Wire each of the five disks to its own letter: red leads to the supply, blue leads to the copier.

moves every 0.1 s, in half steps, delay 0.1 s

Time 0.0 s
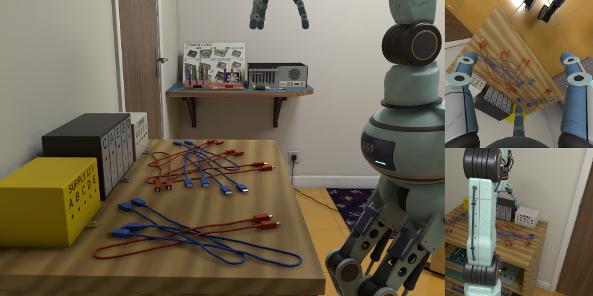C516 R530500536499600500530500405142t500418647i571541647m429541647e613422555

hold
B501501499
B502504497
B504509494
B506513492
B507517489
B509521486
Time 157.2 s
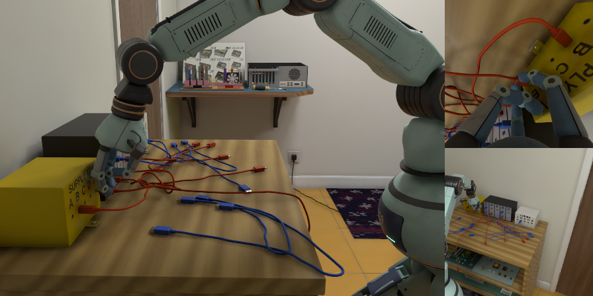C516 R442577444471596502404471501018t500528600i511501643m488501643e537485465

R491500501502500511500
R494502500501500509500
hold
hold
hold
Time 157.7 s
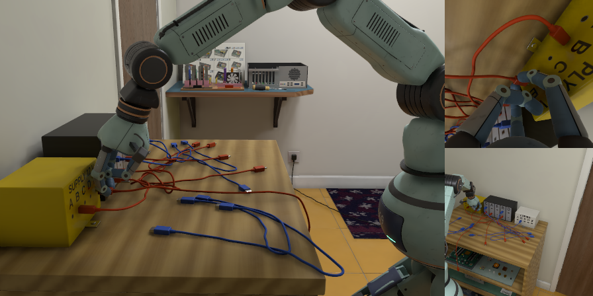C516 R441577444464593503407464501018t500528600i511500642m488499642e538482465

R492498499501500509500
R487500499502500518500
R487500499501500520500
R487500499499500519500
R487500499499500513500
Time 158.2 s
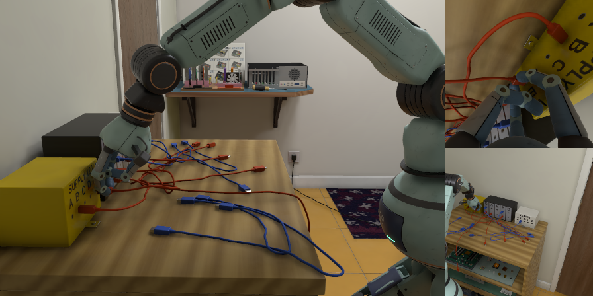C516 R440577444456590504410456501019t500528600i511497641m488497641e540480465

hold
R496502500
R500504500
R502504501
R504502500
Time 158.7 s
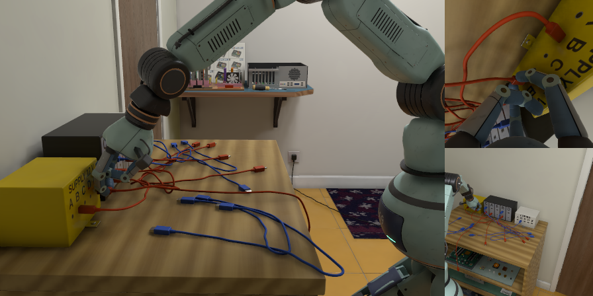C516 R440577444451587504413451501019t500528600i511497641m488496641e541479465

hold
R500500500
hold
hold
R494498500
R487498499501500503500
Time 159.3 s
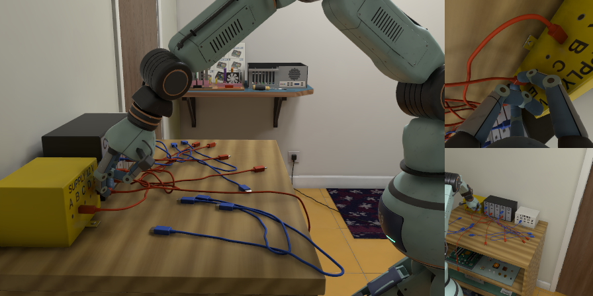C516 R440577444451587504413451501018t500528600i511499642m488498642e542478465

R482498502501500509500
R482498502500498511500
R485500501499498508500
R489502500500500504500
hold
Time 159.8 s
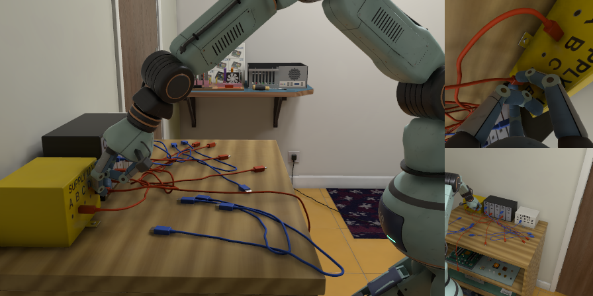C516 R438577444446584503416446501019t500528600i511496641m488495641e541479465

hold
R489500500500500504500
R489500500500500506500
hold
hold
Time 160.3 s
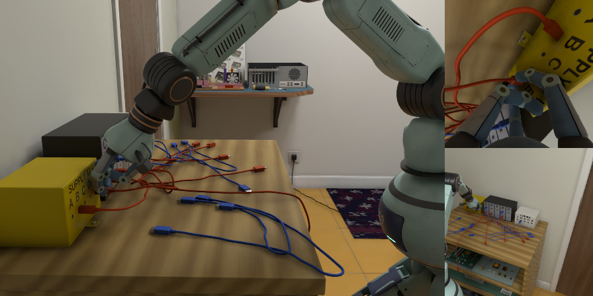C516 R438577444444583504417444501019t500528600i511496640m488495641e542478465

R498502499
R504502500
R509504499499500502500
R513504501
R509502499
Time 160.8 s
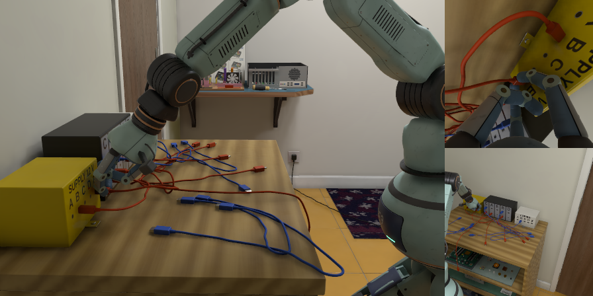C516 R439577444443582504418443501018t500528600i510500642m487499642e542477465

hold
hold
Rt500500501i500503498m500502498
Rt500500502i508504499m492504499
Rt500500502i508504499m492504499
Ri508504498m492504498
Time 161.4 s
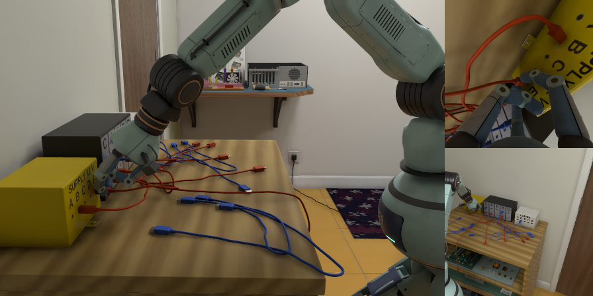C516 R440577444443582504418443501024t500528601i514504641m484503642e543477465

Ri507505502m495505502
Rt500500499i502504504m500505504
Rt500500498i498502504m504503504
Ri497501503m504501502
Rm503500501
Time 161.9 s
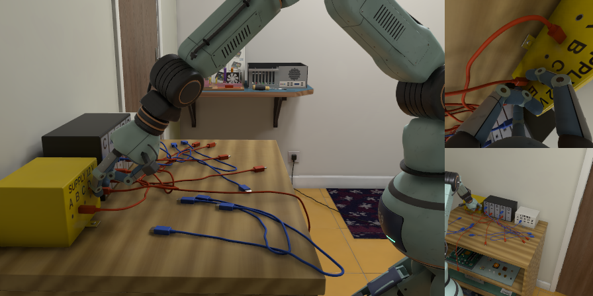C516 R440577444443582504418443501032t500528601i520510645m480510645e543477465

hold
Rt500500501
Rt500500502i500500501
R502498501
R504484501
R506466500
R512446507500504500500
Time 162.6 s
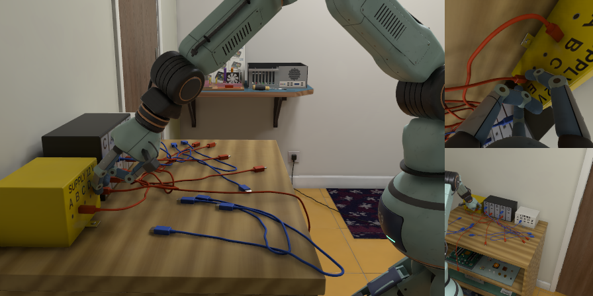C516 R441575444443582504418443501031t500528602i519510647m482510646e544476465

R518438515501510498500
R525450529500528496500
R532466544497548490500
R535478558496560488500
R538484568495564490500
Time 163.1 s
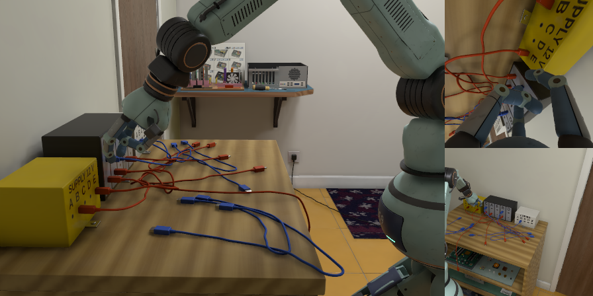C516 R448562452450585517418447524031t500528602i519510647m482510646e551468467

R543494572492566493500
R544500575489566496500
R544504577485566499500
R544508577485566501500
R544510575487566501500
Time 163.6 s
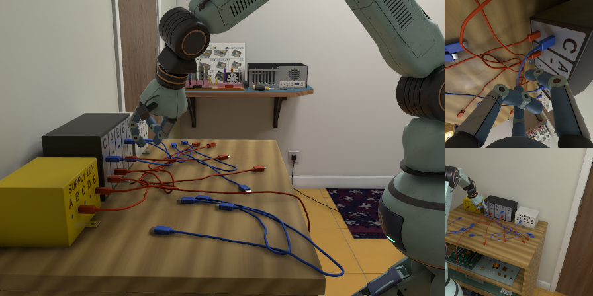C516 R460562473470590532447457573031t500528602i519510647m482510646e553466471

R544510575487566501500
R544508575485566501500
R544508577485566501500
R545508579485566501500
R544510577487564501500
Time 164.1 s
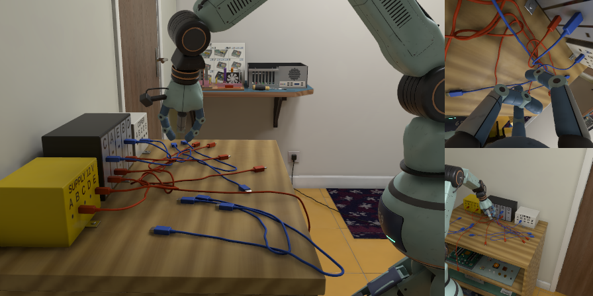C516 R473564494489594531503469595031t500528602i519510647m482510646e555463479

R545510577487564501500
R544508577485564501500
R544508577485564501500
R545508577485566501500
R544508575487562501500
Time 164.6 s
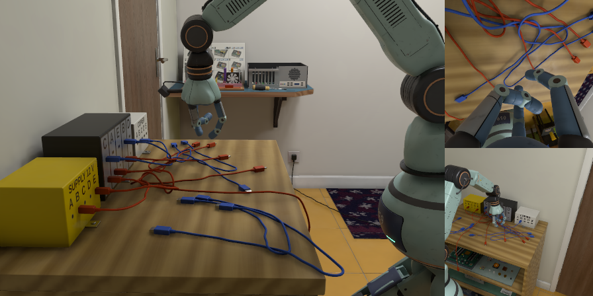C516 R486567515504598519559483579031t500528602i519510647m482510646e557462489

R541508571487560499500
R534508558489548500500
R522506538494532500500
R512502519496516499500
hold
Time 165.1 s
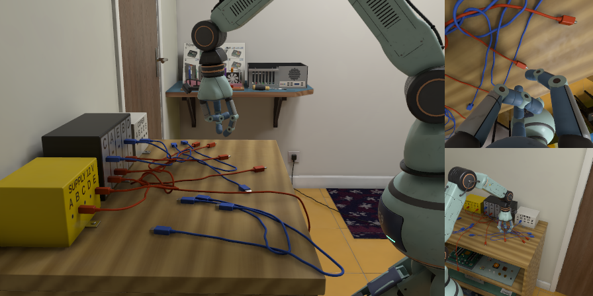C516 R495569530509599506588490547031t500528602i519510647m482510646e558463497

R500500500500500500500
hold
R500504500
R500518500500498500500
R498534499500496500500
R496554499500494500500
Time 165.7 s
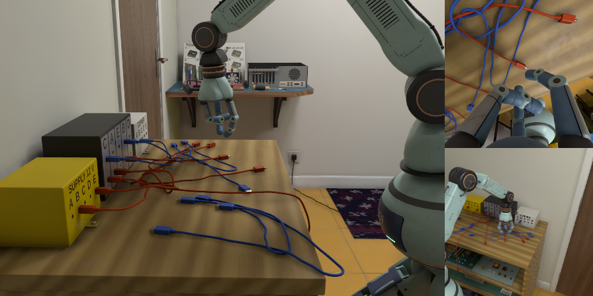C516 R495571530509599505588490547031t500528602i519510647m482510646e557463498

R494570498500494500500
R496562499
R498544499
R499522497
R498506499
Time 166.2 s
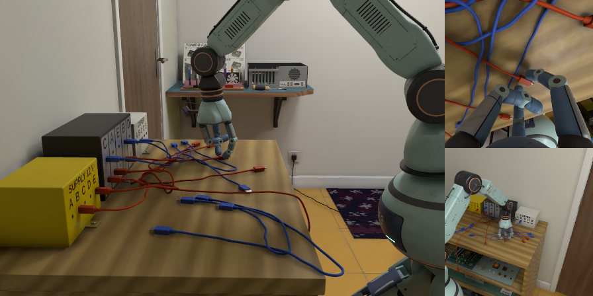C516 R494585530509599505586489550031t500528602i519510647m482510646e551469500

hold
hold
R500500500
R500498500
hold
R500498500
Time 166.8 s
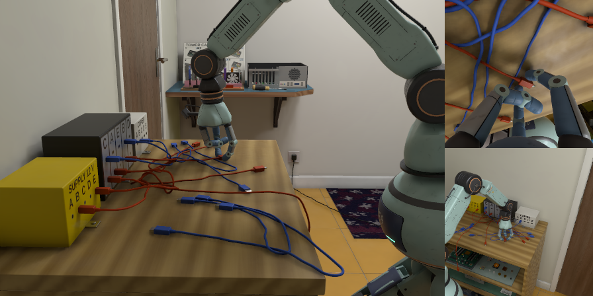C516 R494586530509599505586490550031t500528602i518510647m482510646e550470500

hold
hold
Ri492496500m508496501
Ri483491491m517491491
Ri483491490m517491490
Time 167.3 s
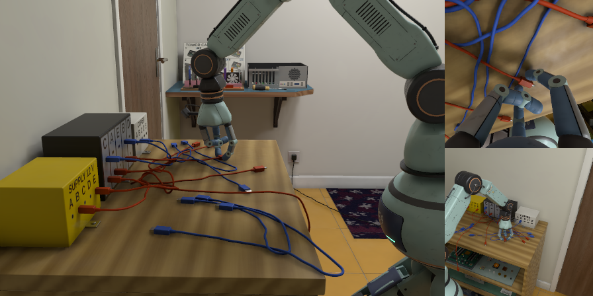C516 R494586530509599505586490550029t500528602i517510647m483509647e550469500

Ri483491489m517491489
Ri482495489m518495489
Ri480498489m520499489
Rt500500499
hold
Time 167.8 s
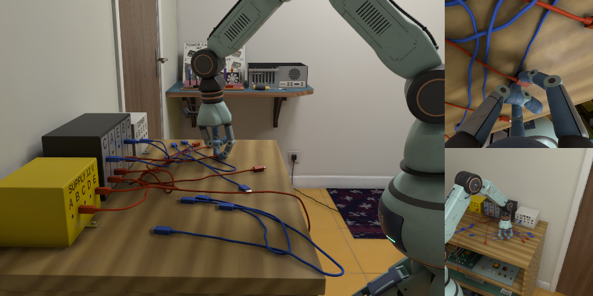C516 R494586530509599505586490550018t500528602i512502643m489501643e550469500

hold
R497484497
R491468495500498500500
R487462489502488501500
R487466484502474501500
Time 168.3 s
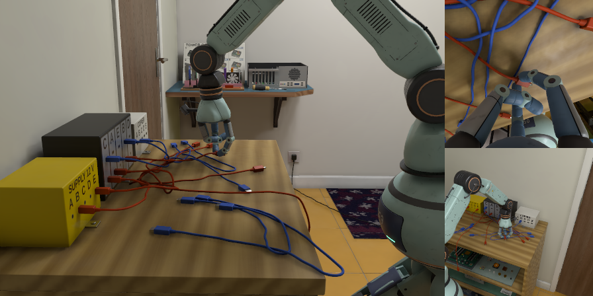C516 R493582529509599505586490551018t500528601i512502643m489502643e552468499

R487476484500456500500
R489484485501442498500
R487490482503434499500
R487492482502432501500
R487492482502432501500
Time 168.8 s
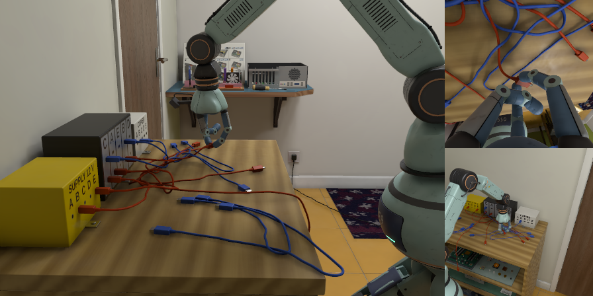C516 R489576525505599510556488582018t500528601i512502643m489502643e554466496

R488494481503432499500
R487496482501434498500
R486494480500432500500
R486494480502432501500
R488494481502432501500
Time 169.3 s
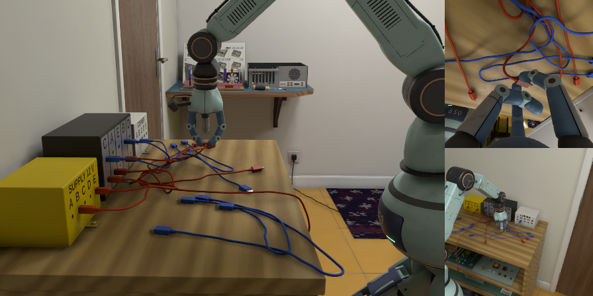C516 R485574520498599513495487599018t500528601i512502643m489502643e556464493

R488494481500432500500
R487494482500434500500
R486494482501434503500
R486494480501432503500
R487494482501432503500
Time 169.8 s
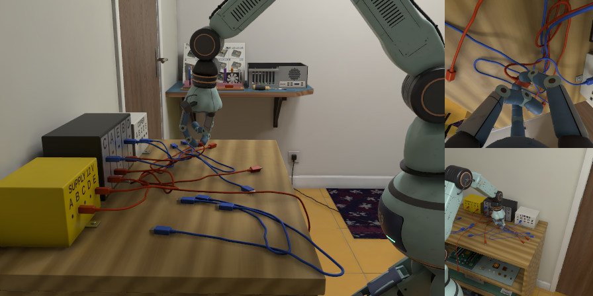C516 R482573514489599511436485576018t500528601i512502643m489502643e558462491

R489496483501432503500
R487496482499432502500
R487494482500432500500
R487494482502432501500
R486496482501432503500
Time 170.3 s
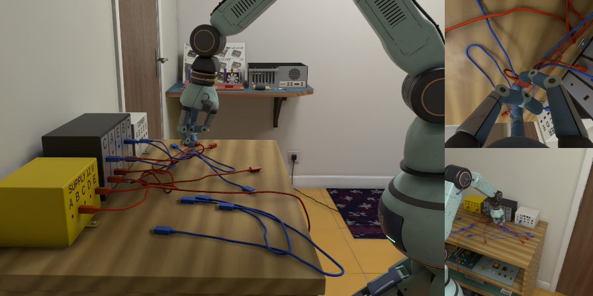C516 R478571509483599502404483521018t500528601i512502643m489502643e558461491

R486496482499432502500
R486496482499432502500
R486496482499432502500
R486498482499432502500
R486500482499432502500
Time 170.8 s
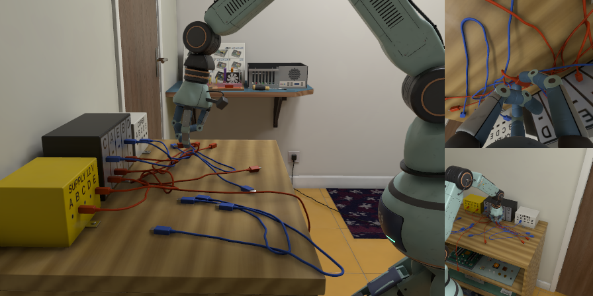C516 R474570504483598492411481459018t500528601i512502643m489502643e556463492

R484498479497434501500
R476492467497446501500
R465488452499462502500
R452482435499480502500
R444474423
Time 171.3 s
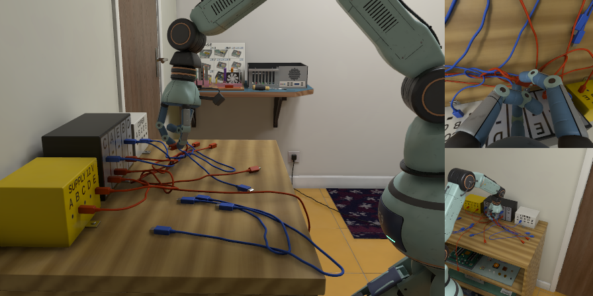C516 R468569495489598483444480420018t500528601i512502643m489502643e551468491

R439472425500502500500
R441474437501510503500
R462486466506532507500
R481496495512554509500
R491498512515564512500
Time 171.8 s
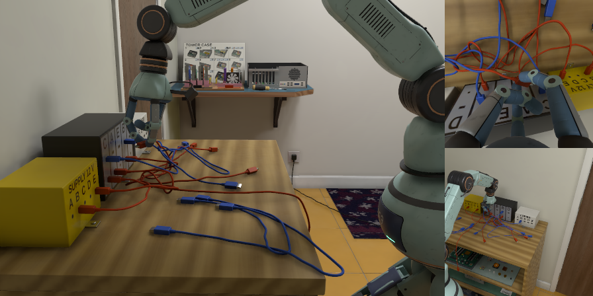C516 R454563479486598486438481424018t500528601i512502643m489502643e544473484

R493502519515564512500
R494504521515566512500
R493508523515566510500
R495510519515560510500
R494518517514552509500
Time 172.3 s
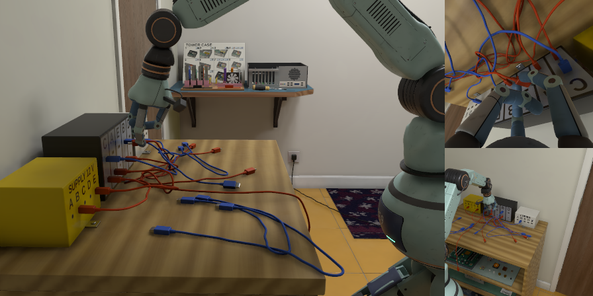C516 R451563484475596512407480470018t500528601i512502643m489502643e547471480

R490544515509532505500
R484566515
R486564510500502500500
R492546505
R497524501
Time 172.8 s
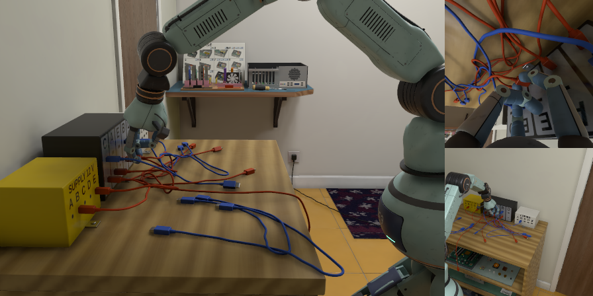C516 R448575488476594525403477493018t500528601i512502643m489502643e540478478

hold
hold
hold
hold
R494500500501504509500t500500501
